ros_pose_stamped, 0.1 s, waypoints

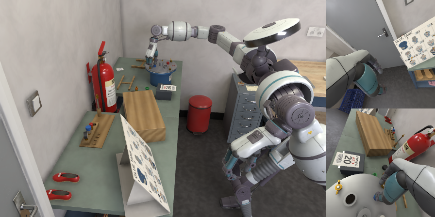R 640 -660 184, -14 -19 -97, 60 76 -24, 15, tips 21 32 153, 23 80 154, 9 54 93. L 416 594 383, 0 0 -100, -97 -26 0, 40, tips 21 -27 153, 30 -88 155, 6 -88 154. Base. Camera 721 1152 1006, -8 -83 -56, -100 7 3
right_pose: {position: {x: 0.6401, y: -0.6604, z: 0.1840}, orientation: {x: -0.327, y: -0.937, z: 0.115, w: 0.035}}
right_gripper: {position: 0.0150}
right_thumb: {thumb_x: 0.0209, thumb_y: 0.0318, thumb_z: 0.1529}
right_index: {index_x: 0.0232, index_y: 0.0800, index_z: 0.1544}
right_middle: {middle_x: 0.0086, middle_y: 0.0543, middle_z: 0.0926}
left_pose: {position: {x: 0.4156, y: 0.5936, z: 0.3829}, orientation: {x: -0.792, y: 0.610, z: -0.001, w: 0.001}}
left_gripper: {position: 0.0404}
left_thumb: {thumb_x: 0.0211, thumb_y: -0.0275, thumb_z: 0.1532}
left_index: {index_x: 0.0297, index_y: -0.0883, index_z: 0.1545}
left_middle: {middle_x: 0.0060, middle_y: -0.0881, middle_z: 0.1543}
base: {forward: 0.0000, left: 0.0000, turn_left: 0.000}

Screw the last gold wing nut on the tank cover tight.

right_pose: {position: {x: 0.6643, y: -0.6608, z: 0.1822}, orientation: {x: -0.327, y: -0.938, z: 0.113, w: 0.036}}
right_gripper: {position: 0.0163}
right_thumb: {thumb_x: 0.0210, thumb_y: 0.0319, thumb_z: 0.1529}
right_index: {index_x: 0.0221, index_y: 0.0858, index_z: 0.1546}
right_middle: {middle_x: 0.0085, middle_y: 0.0545, middle_z: 0.0922}
left_pose: {position: {x: 0.4174, y: 0.5936, z: 0.3838}, orientation: {x: -0.794, y: 0.608, z: 0.001, w: -0.001}}
left_gripper: {position: 0.0414}
left_thumb: {thumb_x: 0.0210, thumb_y: -0.0270, thumb_z: 0.1532}
left_index: {index_x: 0.0297, index_y: -0.0884, index_z: 0.1546}
base: {forward: 0.0001, left: -0.0001, turn_left: 0.000}
